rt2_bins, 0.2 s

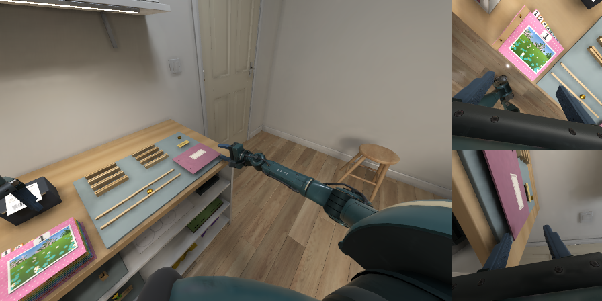R 672 -211 55, 84 50 -22, 19 11 98, 56. L 375 326 219, 9 14 -99, 87 -50 1, 108. Base. Camera 111 -30 511, 75 -27 -61, -34 -94 0

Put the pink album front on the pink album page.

0 129 130 127 128 128 126 125 128 128 128 128 128 128 5 128 128 128
